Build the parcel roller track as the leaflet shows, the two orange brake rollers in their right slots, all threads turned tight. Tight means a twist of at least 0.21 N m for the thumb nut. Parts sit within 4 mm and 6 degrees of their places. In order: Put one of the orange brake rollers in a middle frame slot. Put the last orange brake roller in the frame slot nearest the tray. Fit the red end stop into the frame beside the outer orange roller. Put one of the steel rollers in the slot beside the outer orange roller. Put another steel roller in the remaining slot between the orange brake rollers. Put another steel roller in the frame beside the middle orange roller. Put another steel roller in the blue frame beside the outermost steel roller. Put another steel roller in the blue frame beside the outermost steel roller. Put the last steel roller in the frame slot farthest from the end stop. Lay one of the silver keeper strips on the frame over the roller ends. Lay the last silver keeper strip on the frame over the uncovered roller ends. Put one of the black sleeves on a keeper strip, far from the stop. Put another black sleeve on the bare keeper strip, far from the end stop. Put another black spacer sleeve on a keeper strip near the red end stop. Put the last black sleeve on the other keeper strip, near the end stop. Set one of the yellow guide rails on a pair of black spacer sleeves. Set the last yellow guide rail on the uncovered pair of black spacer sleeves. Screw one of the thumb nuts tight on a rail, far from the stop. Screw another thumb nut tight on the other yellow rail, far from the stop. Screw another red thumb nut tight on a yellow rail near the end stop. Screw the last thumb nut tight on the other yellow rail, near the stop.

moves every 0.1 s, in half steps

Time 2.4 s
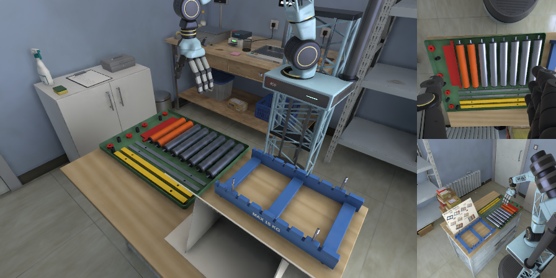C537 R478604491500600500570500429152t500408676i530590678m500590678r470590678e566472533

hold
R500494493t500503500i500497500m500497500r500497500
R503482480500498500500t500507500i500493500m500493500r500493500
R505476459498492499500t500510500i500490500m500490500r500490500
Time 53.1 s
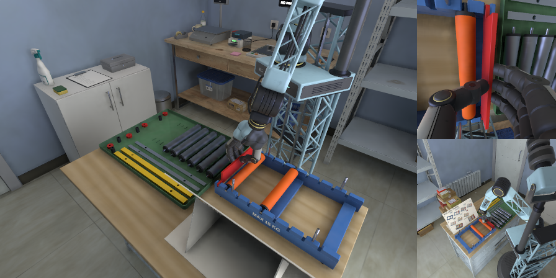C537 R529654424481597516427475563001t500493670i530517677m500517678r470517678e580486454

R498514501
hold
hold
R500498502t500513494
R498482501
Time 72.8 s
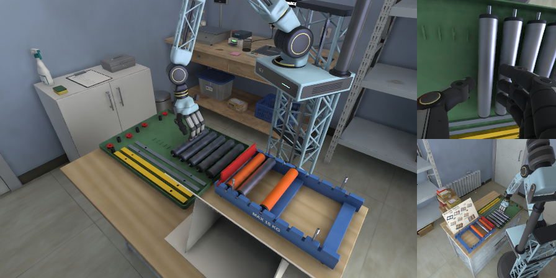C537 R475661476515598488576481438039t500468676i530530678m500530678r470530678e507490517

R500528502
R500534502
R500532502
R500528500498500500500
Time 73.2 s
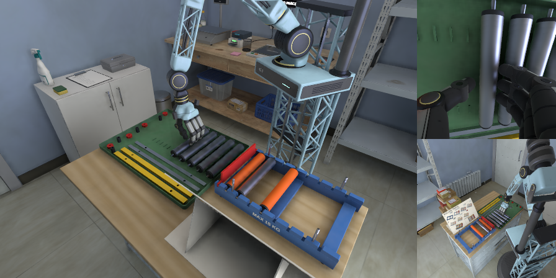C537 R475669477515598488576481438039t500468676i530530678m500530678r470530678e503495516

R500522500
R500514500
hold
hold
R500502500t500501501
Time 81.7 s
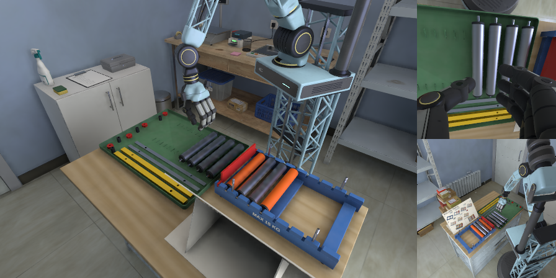C537 R486642467515598488576481438040t500468675i530530678m500531678r470531678e529474507

R486584515500500500500e435552490
R497582503e442550483
R500568500e454542484
R502552499e468534488
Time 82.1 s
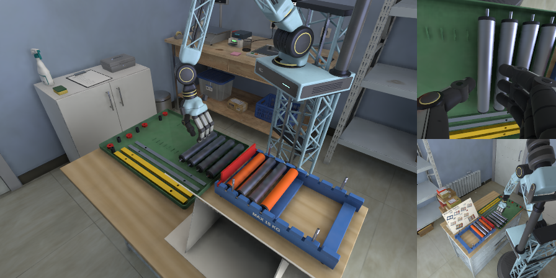C537 R485659468515598488576481438040t500468675i530530678m500531678r470531678e516485505

R502528499e483520494
R502508500e494506499
hold
hold
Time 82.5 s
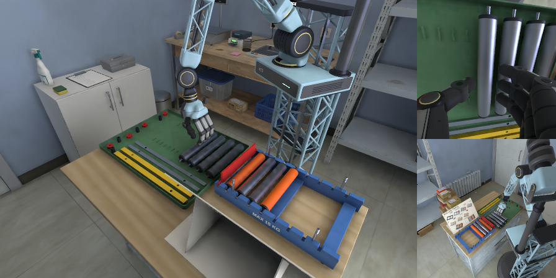C537 R485661468515598488576481438040t500468675i530530678m500531678r470531678e514488504

R498516501
R498530501
R498536501
R500532502
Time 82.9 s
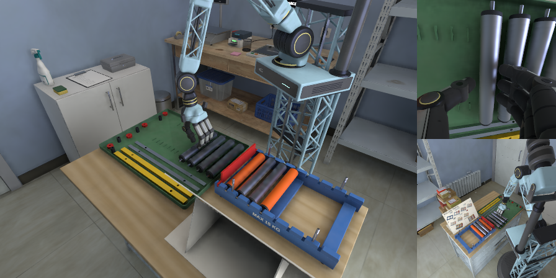C537 R485667468515598488576481438040t500468675i530530678m500531678r470531678e510492503

R500528502
R500522500
R500512500
R500504500500500500500
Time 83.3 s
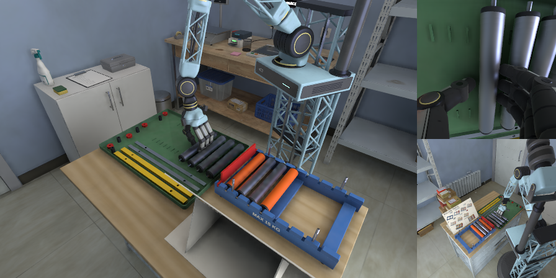C537 R485671468515598488576481438040t500468675i530530678m500531678r470531678e507495503

hold
Rm500501500r500501500
R500502500500500500500t500504500
Rt500507500
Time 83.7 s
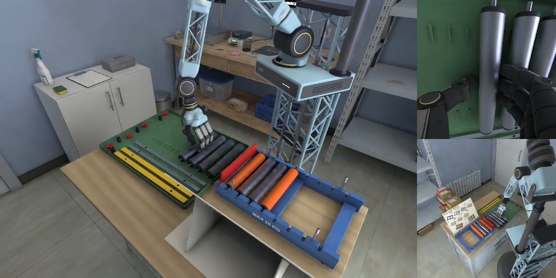C537 R485671469515598488576480438039t500468675i530531678m500531678r470531678e507495503

Rt500503501
Rt500503499i500496499m500497500r500497500
Rt500511496i500491498m500492499r500492499
Rt500521491i500486496m500487497r500487497
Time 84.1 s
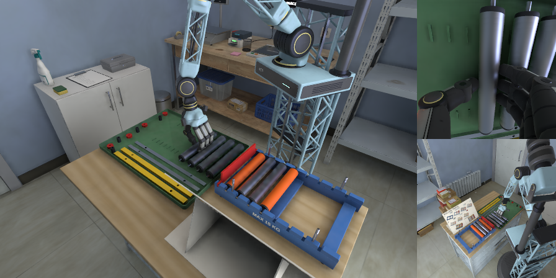C537 R485671468516598488576480438031t500475674i530529678m500529678r470529677e507495503

Rt500521491i500485496m500486496r500487496
R498500501t500523491i500483496m500484496r500485496
Rr500485496
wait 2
R498480501
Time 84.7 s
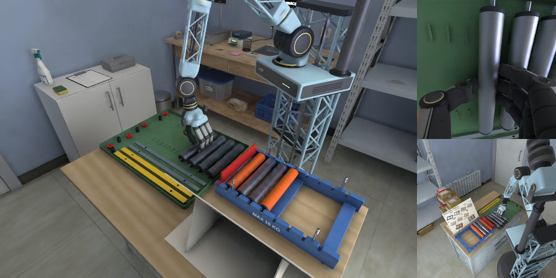C537 R485671468516598488576480438029t500475674i530527678m500528678r470528677e507495503

R498454501e532466502
R500424500e552446507
R502402499e564434514
R505384495e582424517
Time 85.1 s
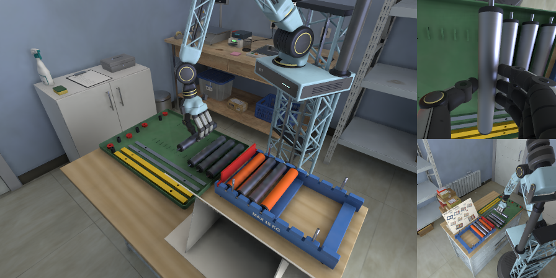C537 R485654468515598488576481438029t500475675i530526678m500527678r470527677e517485505

R516378485503500503500e594424513
R546400456509500506500e592436505
R573432430512500509500e581454491
R589466415514500512500e565474473
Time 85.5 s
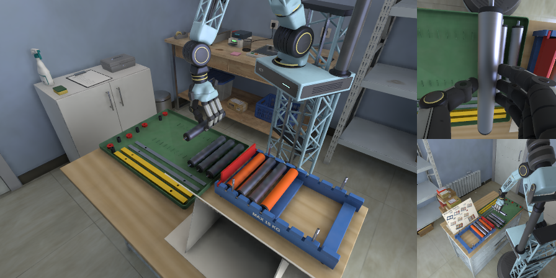C537 R496635458509599494576489436029t500475675i530526678m500527678r470527677e536471506

R590486411513500514500e550488459
R592498414513498514500e539498450
R590498413514498512500e534504449
R592498412514500512500e528510447
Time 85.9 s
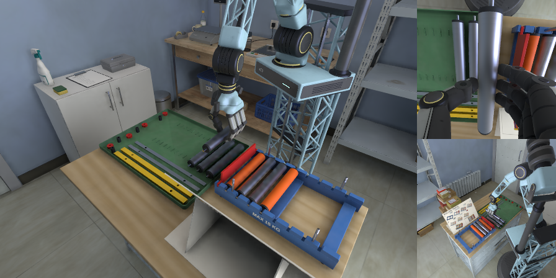C537 R516635439499600505577504437029t500475675i530526678m500527678r470527677e545470496

R594498412513500514500e520518445
R594498414513500514500e510524445
R587498419513500514500e504528443
R581500424512500511500e516530436
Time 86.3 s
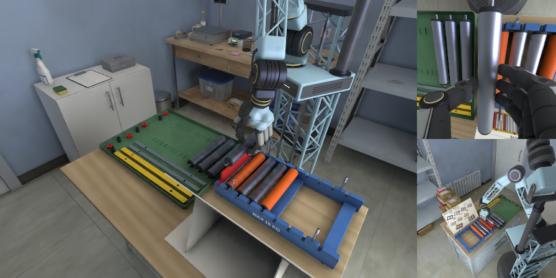C537 R535635421489598515576518438029t500475675i530526678m500527678r470527677e548474483

R582498422512500511500e535530426
R587498419511500513500
R591500418513500514500
R592500414513500514500
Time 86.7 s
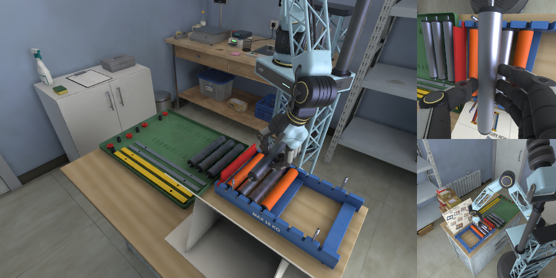C537 R554635404480595525574531440029t500475675i530526678m500527678r470527677e558482466

R592506412513500514500
R589520415513500514500
R570544435510500511500
R540568463505500505500
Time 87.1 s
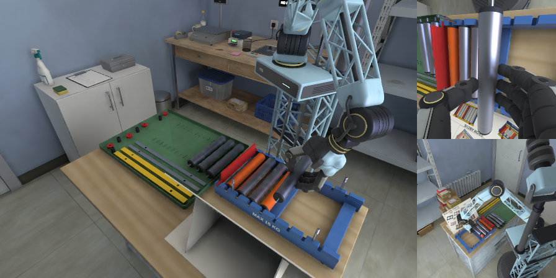C537 R571642388472590533570543443029t500475675i530526678m500527678r470527677e569496447

R516572485501500502500
R503558497
R501534502
R500512502
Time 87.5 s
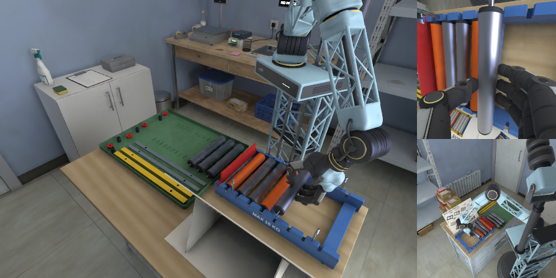C537 R572653387471590534570544444029t500475675i530526678m500527678r470527677e571506439

hold
hold
hold
R503502505503500505500
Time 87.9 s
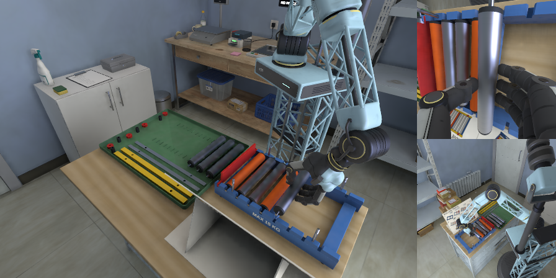C537 R572653387471590533570544443029t500475675i530526678m500527678r470527677e571506439

R505508505508498508500
R503514503
R500518500501500502500
R496518499
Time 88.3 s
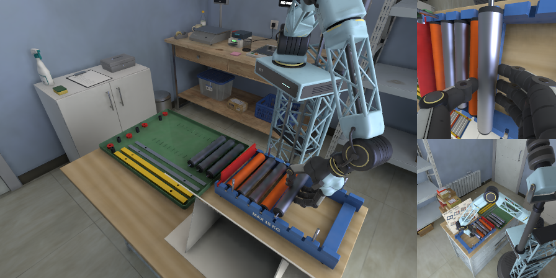C537 R572656387467587536569548445029t500475675i530526678m500527678r470527677e574509436

R499518498498500501500
R500518498495500503500t500524490m500487496r500488497
R501518504495500505500
R503518505494500507500
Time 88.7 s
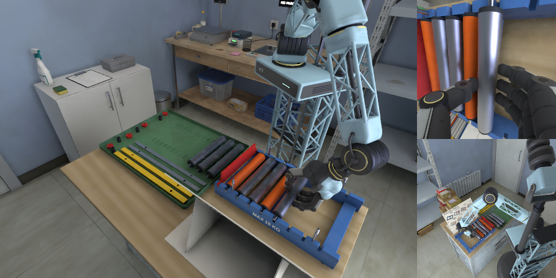C537 R572662387465587534567549444029t500475675i530526678m500527678r470527678e575511435

R503518503495500505500
R501512502
R500502502498500501500
hold
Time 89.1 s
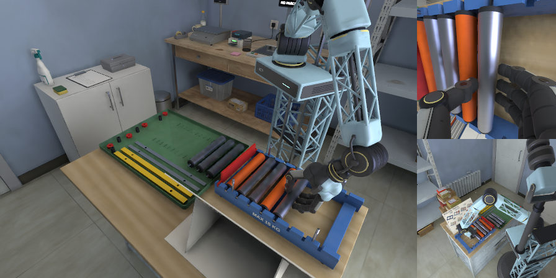C537 R573664387463587532566549443029t500475675i530527678m500527678r470527678e577512434

R500498502
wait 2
Rt500512496i500492498m500493498r500493498
Rt500499500i500499500m500499500r500499500
Ri500501500m500501500r500501500
hold
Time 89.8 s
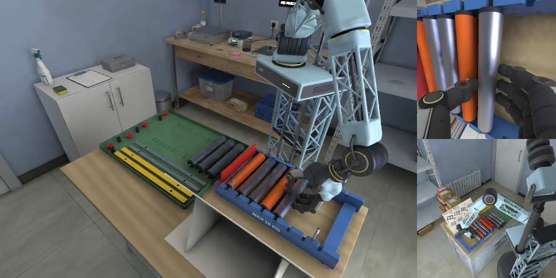C537 R573664387463587532566548443032t500474675i530528678m500529678r470529678e577512434

Rt500499500i500500499m500500499r500501500
R498500501t500498500i500500499m500500499
hold
Rm500501500r500500499
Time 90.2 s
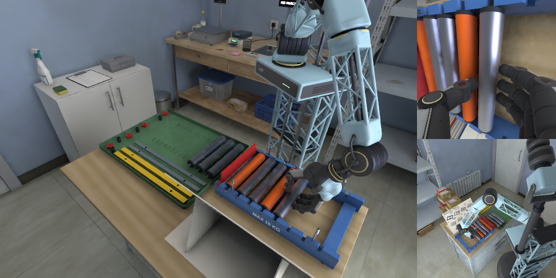C537 R572664387463587532566548443034t500472675i530530678m500530678r470530678e577512434

R500498502t500498500i500501500r500501499
R500496502m500501500
R505486497t500498500r500501500
R511470490
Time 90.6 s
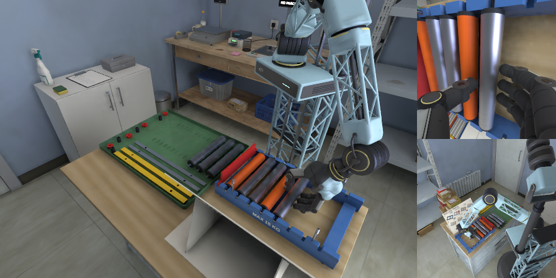C537 R573662387463587532566549443037t500471675i530531678m500531678r470531677e577511434

R516448485
R518426486t500498500m500499500r500499500
R505408497499500498500t500497501
R483394516497500495500
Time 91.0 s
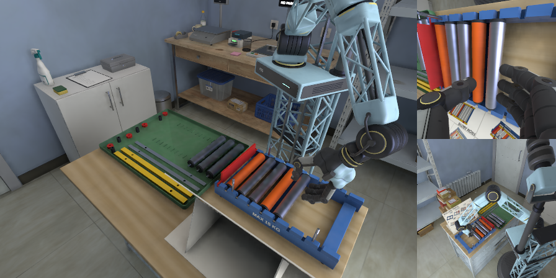C537 R575645385464588530567547442038t500469675i530531678m500531678r470531678e578503440

R451410545494500492500
R424448574489500487500
R408480588488500483500
R405494590486500482500
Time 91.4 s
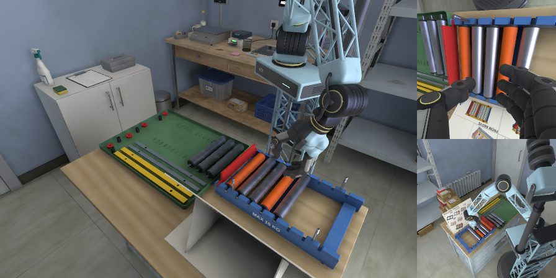C537 R559635401473594522571535439039t500468676i530531678m500530678r470531678e568485458

R408496586486500482500
R413498583488500483500e457454582
R413498583488500483500e482458572
R411498585486500482500e492462566
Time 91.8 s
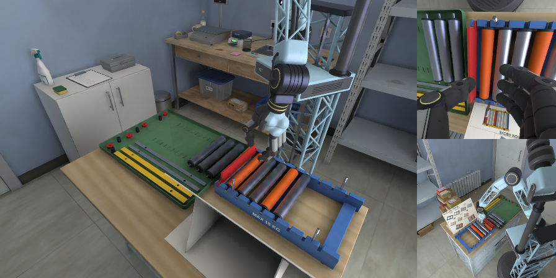C537 R542635416484598514575521437039t500468676i530531678m500530678r470531678e559475476

R408498588486500482500e486468563
R408498586485500484500e477476558
R413498581485500484500e467484556
R416500578487500484500e460490554
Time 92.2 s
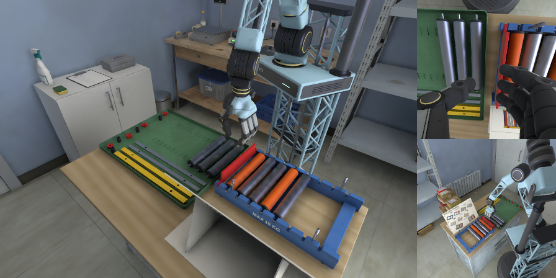C537 R523635434497600503576504436039t500468676i530531678m500530678r470531678e554469489

R416500578487498484500e454496550
R416502578487498484500e451500547
R419508576487498484500e447508540
R421518575489500485500e443518531
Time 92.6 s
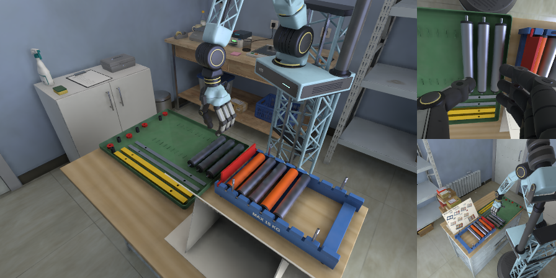C537 R503636453510599492576487437039t500468676i530531678m500530678r470531678e544469499

R438544559490500489500e432532516
R459572539493500494500e419546502
R481586520497498497500e416554497
R494586507
